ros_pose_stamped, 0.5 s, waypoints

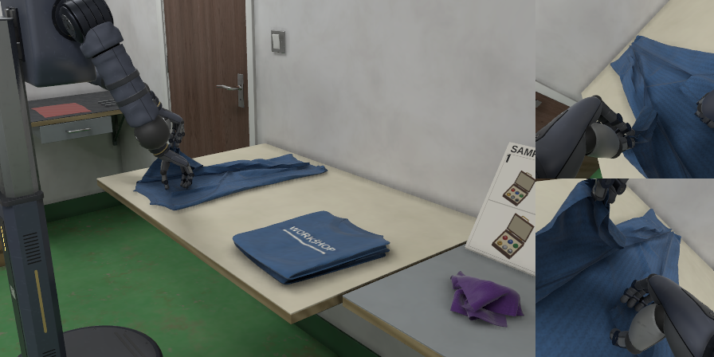R 390 6 822, -7 0 -100, 100 -1 -7, 44, tips 15 18 124, 21 77 125, 4 77 125, -12 77 122, -27 78 110. L 466 135 928, 2 0 -100, -98 21 -2, 0, tips 15 -38 126, 22 -51 126, 3 -51 126, -13 -47 122, -28 -49 109. Base. Camera -461 -1734 1489, 55 77 -32, 81 -59 -2
right_pose: {position: {x: 0.3905, y: 0.0058, z: 0.8223}, orientation: {x: -0.710, y: -0.703, z: 0.026, w: 0.023}}
right_gripper: {position: 0.0440}
right_thumb: {thumb_x: 0.0152, thumb_y: 0.0176, thumb_z: 0.1241}
right_index: {index_x: 0.0209, index_y: 0.0766, index_z: 0.1250}
right_middle: {middle_x: 0.0039, middle_y: 0.0766, middle_z: 0.1249}
right_ring: {ring_x: -0.0123, ring_y: 0.0768, ring_z: 0.1217}
right_little: {little_x: -0.0271, little_y: 0.0783, little_z: 0.1096}
left_pose: {position: {x: 0.4656, y: 0.1355, z: 0.9282}, orientation: {x: -0.627, y: 0.779, z: -0.006, w: 0.007}}
left_gripper: {position: 0.0000}
left_thumb: {thumb_x: 0.0148, thumb_y: -0.0379, thumb_z: 0.1257}
left_index: {index_x: 0.0220, index_y: -0.0515, index_z: 0.1260}
left_middle: {middle_x: 0.0034, middle_y: -0.0508, middle_z: 0.1257}
left_ring: {ring_x: -0.0128, ring_y: -0.0472, ring_z: 0.1219}
left_little: {little_x: -0.0279, little_y: -0.0494, little_z: 0.1091}
base: {forward: 0.0000, left: 0.0000, turn_left: 0.000}

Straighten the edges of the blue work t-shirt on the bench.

right_pose: {position: {x: 0.3912, y: 0.0065, z: 0.8189}, orientation: {x: -0.708, y: -0.705, z: 0.025, w: 0.025}}
right_gripper: {position: 0.0437}
right_thumb: {thumb_x: 0.0153, thumb_y: 0.0171, thumb_z: 0.1238}
right_middle: {middle_x: 0.0040, middle_y: 0.0766, middle_z: 0.1249}
right_ring: {ring_x: -0.0123, ring_y: 0.0769, ring_z: 0.1217}
right_little: {little_x: -0.0270, little_y: 0.0785, little_z: 0.1095}
left_pose: {position: {x: 0.4656, y: 0.1354, z: 0.9282}, orientation: {x: -0.627, y: 0.779, z: -0.006, w: 0.007}}
left_gripper: {position: 0.0005}
left_thumb: {thumb_x: 0.0173, thumb_y: -0.0624, thumb_z: 0.1167}
left_index: {index_x: 0.0203, index_y: -0.0382, index_z: 0.1210}
left_middle: {middle_x: 0.0045, middle_y: -0.0452, middle_z: 0.1233}
left_ring: {ring_x: -0.0127, ring_y: -0.0479, ring_z: 0.1219}
left_little: {little_x: -0.0277, little_y: -0.0498, little_z: 0.1093}
base: {forward: 0.0001, left: 0.0000, turn_left: 0.000}
